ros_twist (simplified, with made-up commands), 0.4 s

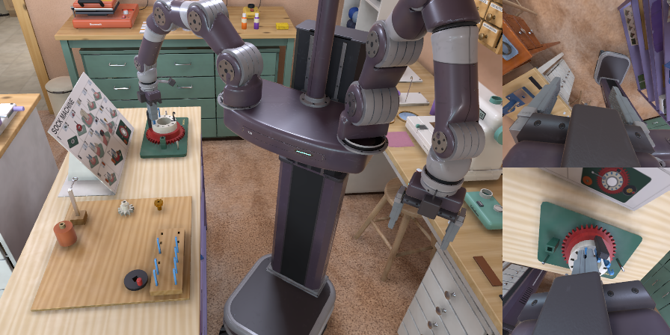R -15 -641 937, 0 0 -100, -39 -92 0, 4. L 272 388 1154, 0 0 -100, 0 -100 0, 94. Base. Camera 924 372 1738, -68 -40 -62, -53 85 3

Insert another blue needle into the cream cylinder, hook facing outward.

right_twist: {linear: {x: 0.000, y: 0.001, z: 0.002}, angular: {x: 0.00, y: 0.00, z: 0.00}}
right_gripper: {position: 0.019}
left_twist: {linear: {x: 0.000, y: 0.000, z: 0.000}, angular: {x: 0.00, y: 0.00, z: 0.00}}
left_gripper: {position: 0.094}
cmd_vel: {linear: {x: 0.000, y: 0.000}, angular: {z: 0.000}}
